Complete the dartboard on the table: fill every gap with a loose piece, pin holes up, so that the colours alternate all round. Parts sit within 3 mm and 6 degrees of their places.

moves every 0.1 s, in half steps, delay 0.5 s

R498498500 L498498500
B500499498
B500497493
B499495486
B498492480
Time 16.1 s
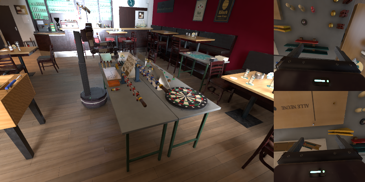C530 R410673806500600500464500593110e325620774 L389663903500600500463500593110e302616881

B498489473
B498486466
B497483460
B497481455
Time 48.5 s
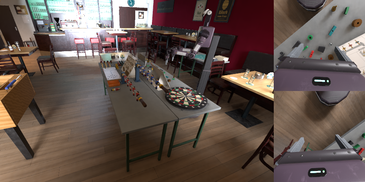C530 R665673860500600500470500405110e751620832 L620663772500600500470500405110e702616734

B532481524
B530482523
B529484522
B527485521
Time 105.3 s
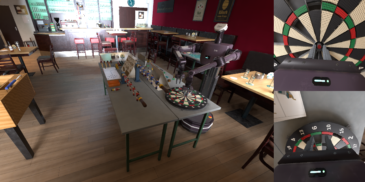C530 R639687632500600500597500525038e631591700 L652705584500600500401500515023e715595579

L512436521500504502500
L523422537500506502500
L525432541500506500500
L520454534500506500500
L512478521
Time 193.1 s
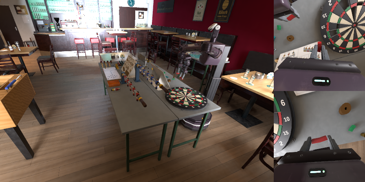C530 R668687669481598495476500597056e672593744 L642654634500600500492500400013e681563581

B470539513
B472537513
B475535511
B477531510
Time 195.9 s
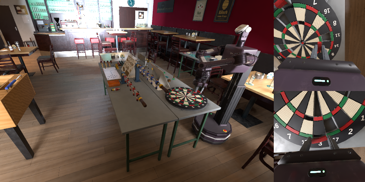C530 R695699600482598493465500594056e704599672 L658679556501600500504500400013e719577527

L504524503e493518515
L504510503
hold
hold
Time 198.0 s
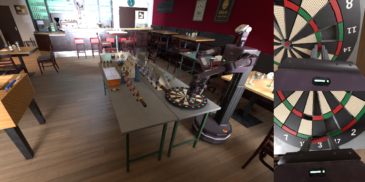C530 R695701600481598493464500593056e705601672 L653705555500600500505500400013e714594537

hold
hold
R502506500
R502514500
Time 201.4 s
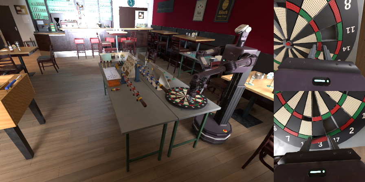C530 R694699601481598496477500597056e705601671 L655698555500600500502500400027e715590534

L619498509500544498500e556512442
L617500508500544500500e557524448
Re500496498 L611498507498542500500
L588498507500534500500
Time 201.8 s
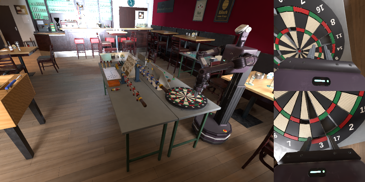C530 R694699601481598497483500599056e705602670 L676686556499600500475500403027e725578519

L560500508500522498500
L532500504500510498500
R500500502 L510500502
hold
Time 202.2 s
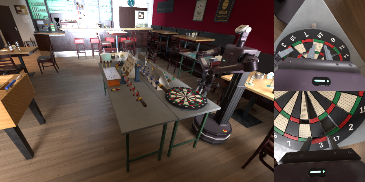C530 R694699600481598497483500599056e705601670 L700686557499600500445500416027e738581507

hold
hold
hold
hold
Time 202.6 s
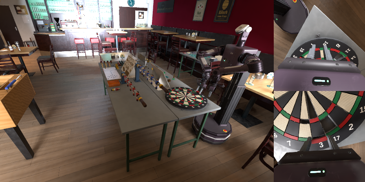C530 R694699601481598497483500599056e705601670 L706686558499600500439500420027e742581504

L502498502
R502498502
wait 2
R502502502
R502508502
R502512502
R502516502
R502516500
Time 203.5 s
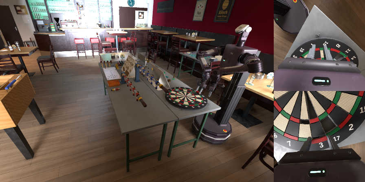C530 R694699601481598497483500599056e705601670 L706687558500600501440500420027e742581504

R504514501
hold
R504502503
hold
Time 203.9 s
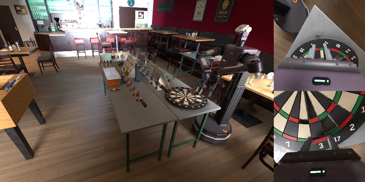C530 R694702601481598497483500599056e706603670 L706687558500600501440500420027e742581504

hold
R504498503500500500511
hold
hold
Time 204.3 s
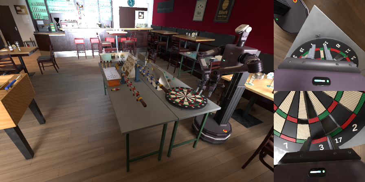C530 R694704600480598497483500599056e706604670 L706687558500600501440500420027e742581504

hold
hold
hold
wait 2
R500498502
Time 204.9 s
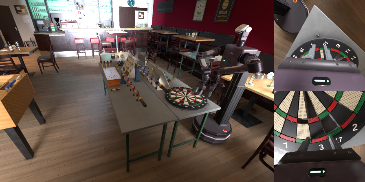C530 R694704601480598497483500599067e706604670 L706687558500600501440500420027e742581504

hold
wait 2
R502488502 L502498511498518500500
R501472504500502500483 L502498521498538500500
R495450517500508498500 L502498533500560500500
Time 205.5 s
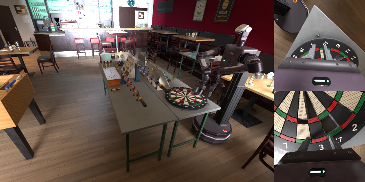C530 R694704601480598497483500599067e706604670 L706687558500600501440500420027e742581504

R490436533499518496500 L502498543500578500500
R480434553499530496500e488452540 L501498547500588500500
R472446572501540494500e490434541 L501498549500590500500e466506530
R468466581500546492500e495448548 L501498549500592500500
R468484581500546492500e500474553 L499498547500592500500
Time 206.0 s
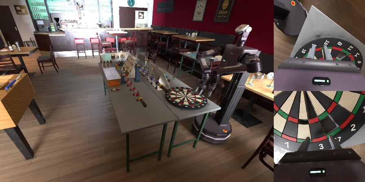C530 R694700601481598497484500599067e705601672 L706687561500600500425500434027e738581507

R468496581500546492500 L499498547500590500500
R466500581498548491500 L501498549500590500500
R466500581495548493500 L501498549500592500500
R468500581495546493500 L501498547502592500500e469486543
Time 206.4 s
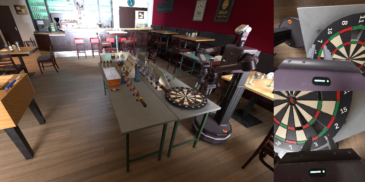C530 R688687614484599501509500600050e703590682 L706687571500600500400500495027e730581513

R468500581497546493500 L501498547502590500500e471484545
R466498579497546495500 L501500547500590502500e470486549
R467498575495546495500 L501500547500590502500e472486552
R470498570494542497500 L499498545500586500500e476486550
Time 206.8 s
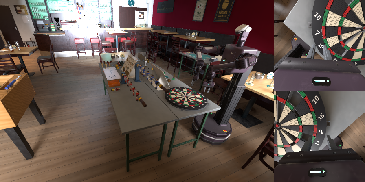C530 R680686631492600504544500590050e705589696 L705687581501600499420501560027e722579522

R480498551496530497500 L499498535500568500500
R488498532498518498500 L502498521500546500500
R495498513498510500500 L502498509500522500500
L502500500502506500500
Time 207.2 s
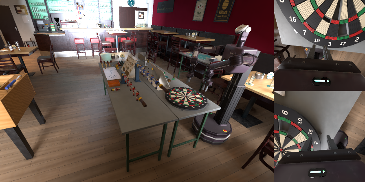C530 R673687649498600502573500569050e708590708 L705687591500600500477500597027e716575533

hold
hold
hold
hold
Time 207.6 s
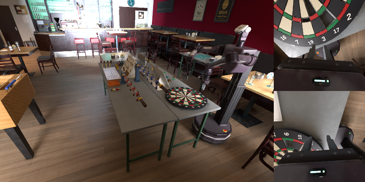C530 R668687659500600499586500551050e711591713 L705686598500600499523501597027e713573539

R502500498
hold
hold
R502498498
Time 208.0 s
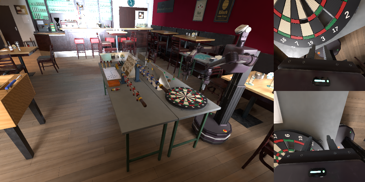C530 R668687659500600499586500551050e711591714 L705687598500600500523500597027e714574539

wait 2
B501498500
B504493498
B508486496
L501498504498500500500 B512478495
B516470494
B520463492
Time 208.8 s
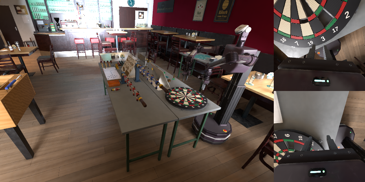C530 R668687659500600500586500551050e711591714 L704687598500600500523500597027e713574539

B523458490
B525453488
B528449488
B530445487
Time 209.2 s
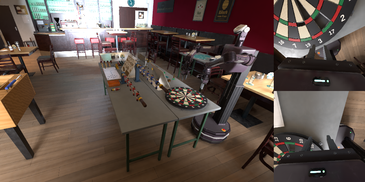C530 R663687669500600500586500550050e707591723 L699686608500600500525500597027e707574550

B531442486
B532440486
B532439486
B532439486
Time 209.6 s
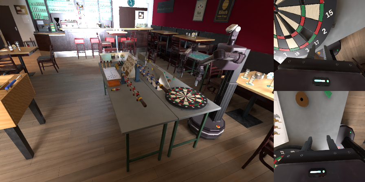C530 R653687694500600500588500547050e698591747 L687686632500600500528500596027e693574573

B532440486
B531442486
B529445487
B527450488
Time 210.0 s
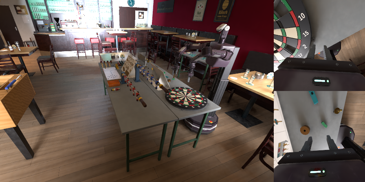C530 R643687722500600499590500544050e689591777 L674686659500600500531500595027e676573603

B525454490
B522460491
B519466492
B516472493
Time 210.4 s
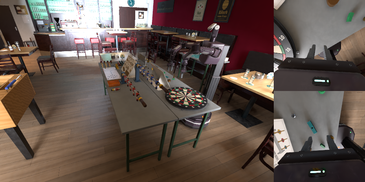C530 R631687759500600499592500539050e681591807 L660686694500600499536501593027e661573634

B512479495
B507487497
B503494498
hold
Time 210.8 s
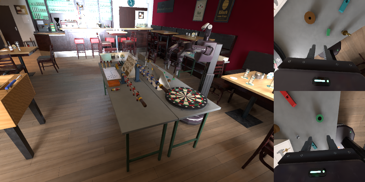C530 R626687779500600499593500537050e676591828 L652686714500600499538501592027e651573656

hold
L500500500
hold
hold
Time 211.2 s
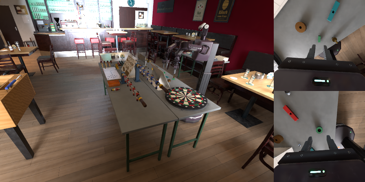C530 R623687790500600499593500536050e675591836 L649687724500600499540501592027e647573664

hold
hold
hold
R503520496 L503522494500496500500
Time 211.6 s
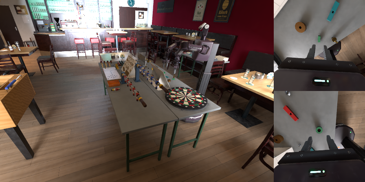C530 R623686789500600500593500536050e675591836 L649686723500600500540500592027e647574664

R501546494502500500500 L502548490502492500500e496544489
R501568494 L502568492502494500500e496568491
R499576496 L501576496
R502570500 L502570498500498500500e500568502
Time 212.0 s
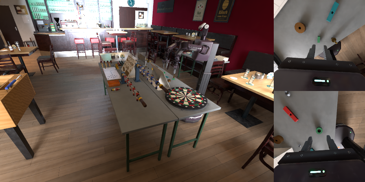C530 R623687790500600499593500536050e675591836 L649687724500600499540500592027e647574664

R502556500 L502556500e503558496
R504538501 L504540499
R502520498 L502522500
R502508500 L502508498
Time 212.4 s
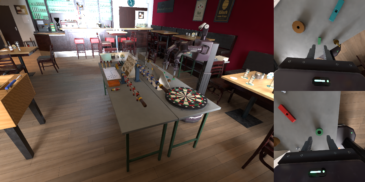C530 R623701789500600500593500536050e673598832 L649700722500600500536500593027e646585664

hold
L502500500
R502498498
hold
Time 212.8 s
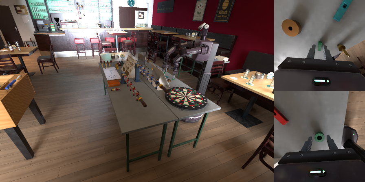C530 R623709789500600500593500536050e672603829 L649710723500600500535500594027e646594664

L502498498
R502498498500500500460 L502498498500500500473
R502498500500500500460
R502498500500500500460
hold
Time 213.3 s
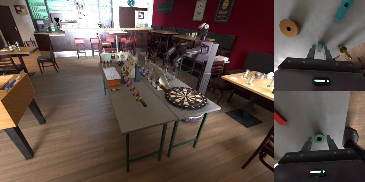C530 R623710789500600500593500536050e673603829 L649710723500600500535500594027e646595664

R502498498500500500464
hold
hold
R502498500
hold
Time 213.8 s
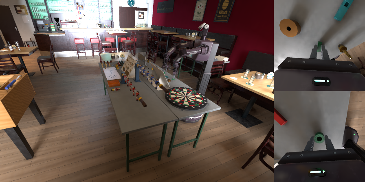C530 R623710789500600500593500536035e673603829 L649710722500600500535500594013e646595664

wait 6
L500500498
hold
hold
hold
R502474498 L502474498
R502446498 L502446498
R502416500 L502416500
R505402505500498500500 L497402504500496500500
R509414528500488500500 L479416522500480500500
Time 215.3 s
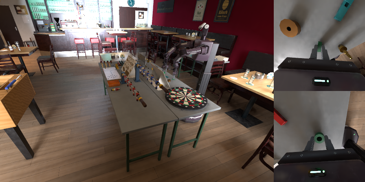C530 R623710789500600500593500536035e672603829 L649710722500600500535500594013e646594664

R514444552500478498500 L457444545498458500500e492478533
R513474549500480498500 L433472571498438500500e485500564
R508492534500488500500e509486514 L416492586500426500500e486518583
R505500515500494500500 L413500589500420500500e490528592
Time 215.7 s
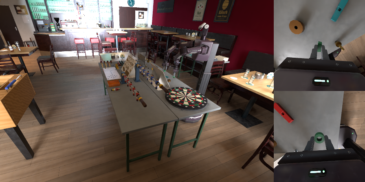C530 R623691790499600500593501538035e674595834 L648692723500600501532499595013e647585659

L417498584502422502500e494526595
L436498567502436502500
L455498544502456502500
L478498520500478502500
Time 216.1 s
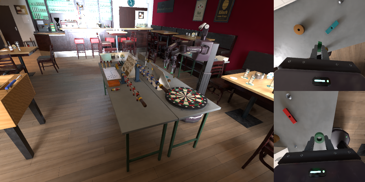C530 R625686799500600500587500549035e679590841 L632687739501600500484500599013e645584671

hold
hold
L501498496502500500500
hold
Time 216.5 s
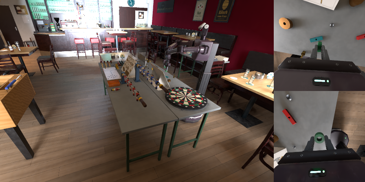C530 R625687799500600500587500549035e679589842 L619686752500600500446500584013e645589688

L502500498500500500500
B500502505
B500505513
B500509523
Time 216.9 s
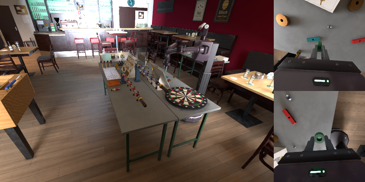C530 R625687799500600500587500549035e679589841 L618686753500600500444500583013e645589689

B500513532
B500516541
B500519549
B499522557
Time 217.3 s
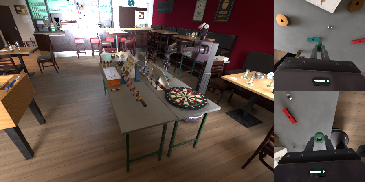C530 R624687795500600500586500551035e677589839 L618686749500600500442500581013e645589687

B499524563
B499526568
B499528572
B498529576
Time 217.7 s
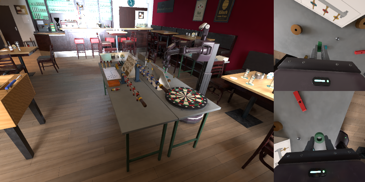C530 R616687774500600500579500561035e664589823 L616687727500600500433500574013e651589668

B498530578
B498530579
B498530579
B498530578
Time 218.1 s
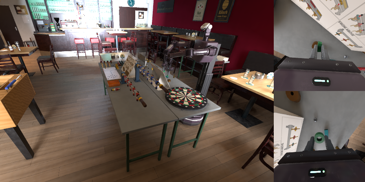C530 R610687730500600500563500578035e646589794 L620687685500600500417500556013e666589639

B499529576
B499528572
B499526568
B499524562
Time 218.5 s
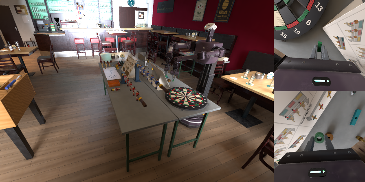C530 R613687690500600500545500589035e634589755 L633687648500600500407500537013e691589609

B499521556
B499518548
B500515541
B500512532
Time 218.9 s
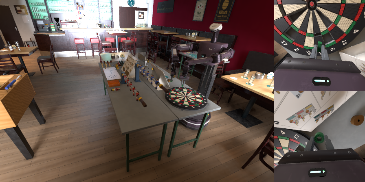C530 R626687649500600500524500597035e632589718 L655687612500600500401500516013e719589588

B500509523
B500505513
hold
hold
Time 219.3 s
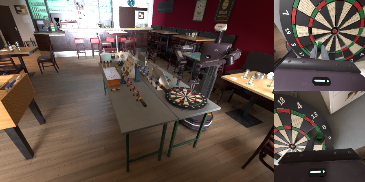C530 R641686622500600500508500600035e635589692 L675686590500600500400500499013e741589577

R498498479500504500500 L504522501 B500500500
R498498449500510500500 L507544497500498500500
R499498412500514500500 L507554493
R499498392500518500500 L507548495
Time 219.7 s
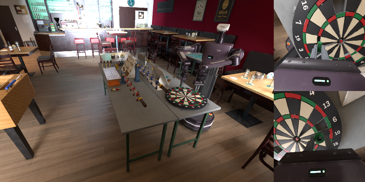C530 R644686616500600500504500600035e636589684 L680686586500600500400500496013e748589575

R498498406500516500500 L504532501
R500498437498512502500 L504514503
R499496473 L501502504
R501496496
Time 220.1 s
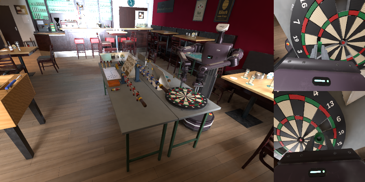C530 R643687602500600500513500599035e640590674 L680696586500600500400500495013e747594576

hold
hold
hold
hold
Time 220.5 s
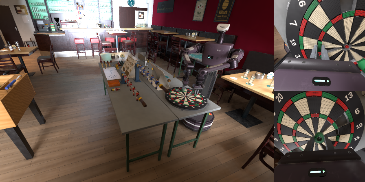C530 R642686590500600500520500598035e649592660 L681699585500600500400500495013e747597577

R504498501 L504498499
hold
hold
hold
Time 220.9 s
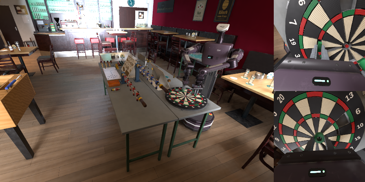C530 R642687590500600499520501598035e649592660 L680699586500600500400500495013e747597577

L504504501
L504510501
L504514501
L504516501
L504518501
